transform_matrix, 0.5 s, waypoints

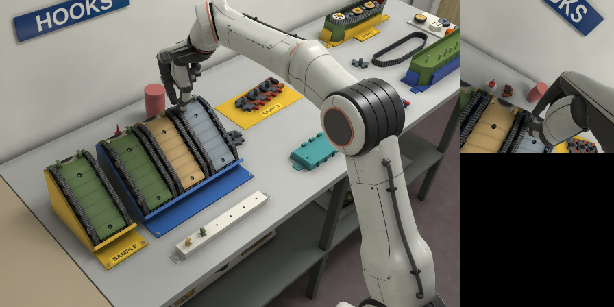R 729 -267 977, -6 2 -100, 92 -38 -7, 5, tips 21 47 177, 22 86 178, 9 62 103, -14 57 92, -30 55 83. Camera 83 585 1773, 37 -65 -67, -84 -54 6
matrix: 0.378 0.923 -0.063 0.729 0.926 -0.378 0.020 -0.267 -0.005 -0.066 -0.998 0.977; gripper: 0.005; thumb: 0.021 0.047 0.177; index: 0.022 0.086 0.178; middle: 0.009 0.062 0.103; ring: -0.014 0.057 0.092; little: -0.030 0.055 0.083

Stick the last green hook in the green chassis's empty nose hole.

matrix: 0.379 0.923 -0.063 0.730 0.926 -0.378 0.020 -0.268 -0.005 -0.066 -0.998 0.978; gripper: 0.006; index: 0.022 0.085 0.179; middle: 0.008 0.062 0.105; ring: -0.015 0.057 0.092; little: -0.030 0.055 0.084
